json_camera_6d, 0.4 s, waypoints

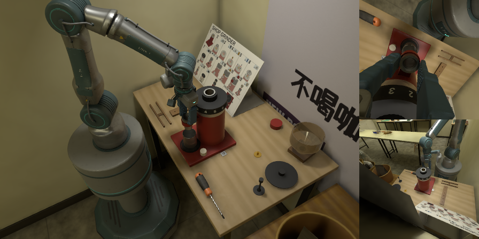R 18 -25 1092, 2 59 81, -57 -66 49, 43. Base. Camera 980, -10 -68 -73
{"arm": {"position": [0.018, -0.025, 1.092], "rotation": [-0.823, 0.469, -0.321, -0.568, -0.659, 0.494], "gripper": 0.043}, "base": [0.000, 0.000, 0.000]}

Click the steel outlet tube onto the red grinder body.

{"arm": {"position": [0.017, -0.027, 1.090], "rotation": [-0.823, 0.468, -0.322, -0.568, -0.652, 0.503], "gripper": 0.053}, "base": [0.000, 0.000, 0.000]}
